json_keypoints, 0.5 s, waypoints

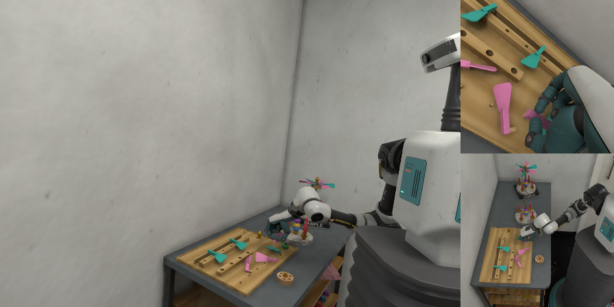R 335 -356 91, -1 1 -100, 87 -49 -1, 0, tips 18 35 106, 19 56 108, 6 45 63, -10 43 56, -22 42 51. Base. Camera 471 679 545, 7 -99 -12, -99 -9 9
{"arm": {"points": [336.1, -357.2, 211.1, 326.4, -351.1, 91.2, 344.3, -361.0, 91.0], "thumb": [17.6, 35.0, 106.5], "index": [18.5, 55.8, 108.2], "middle": [6.4, 45.2, 63.3], "ring": [-9.7, 42.5, 55.9], "little": [-22.0, 41.5, 51.1]}, "base": [0.0, 0.0, 0.000]}

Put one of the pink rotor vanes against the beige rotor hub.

{"arm": {"points": [331.4, -302.7, 201.2, 319.7, -302.2, 81.4, 339.6, -300.1, 81.1], "thumb": [17.8, 40.8, 104.1], "index": [19.6, 49.8, 104.8], "ring": [-9.8, 42.7, 55.7], "little": [-21.7, 41.5, 51.2]}}
